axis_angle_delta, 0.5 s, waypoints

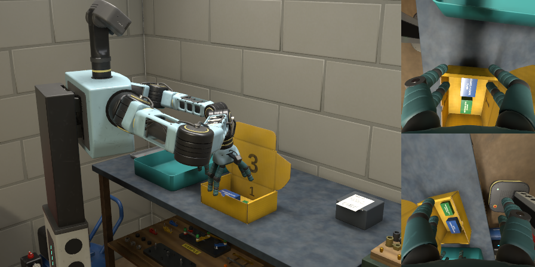R 377 -276 1026, 18 1 -98, -98 0 -18, 112, tips 19 -67 131, 19 67 131, -19 66 131, -19 -66 131. L 453 -3 977, -3 12 -99, 94 34 1, 71, tips 19 43 131, 19 -43 131, -19 -44 131, -19 43 131. Base. Camera -387 -1575 1669, 43 85 -30, 89 -46 -1

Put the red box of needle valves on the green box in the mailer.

right position: 0.0 0.0 0.0; rotation: -0.99 0.04 -0.11 0.2; index: 0.0 0.0 0.0; middle: 0.0 0.0 0.0; ring: 0.0 0.0 0.0
left position: -4.3 20.6 0.1; rotation: 0.40 0.24 0.89 15.5; gripper: 7.1; index: 0.0 -0.1 0.0; middle: 0.0 -0.1 0.0; ring: 0.0 0.1 0.0
